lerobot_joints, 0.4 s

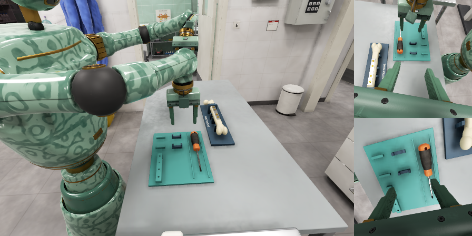R joints 102 3 -97 75 -117 102 -61, 498 37 985, 1 0 -100, 98 20 1, 70. L joints 101 67 -79 98 157 -97 -27, 472 258 1126, 0 -66 -75, -100 0 0, 50. Torso joints 320. Base. Camera 572 -495 1345, -15 82 -54, 99 16 -3
{"right_j1.pos": 101.7, "right_j2.pos": 2.6, "right_j3.pos": -96.9, "right_j4.pos": 75.4, "right_j5.pos": -116.7, "right_j6.pos": 102.0, "right_j7.pos": -60.8, "right_grip.pos": 64, "left_j1.pos": 100.6, "left_j2.pos": 66.6, "left_j3.pos": -78.5, "left_j4.pos": 97.8, "left_j5.pos": 157.2, "left_j6.pos": -97.0, "left_j7.pos": -27.4, "left_grip.pos": 45, "t1.pos": 320.4, "forward.pos": 0.0, "left.pos": 0.0, "turn_left.pos": 0.0}

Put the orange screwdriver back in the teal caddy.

{"done": true}
